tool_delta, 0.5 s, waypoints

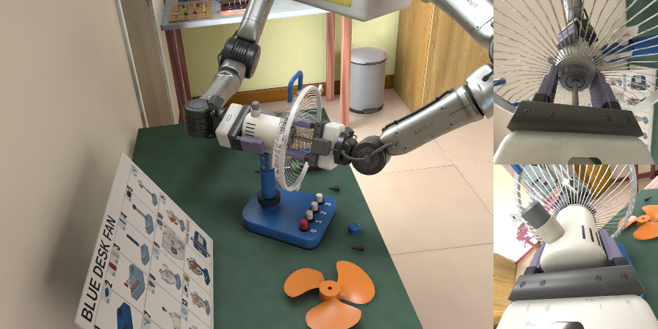R -7 574 984, 90 6 -44, -43 34 -83, 69. L 53 569 950, -90 -6 44, -23 91 -34, 55. Base. Camera 812, -5 55 83, 100 9 0

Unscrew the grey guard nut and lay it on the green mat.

R500500500500500500490 L501499500499501627500 B500500500
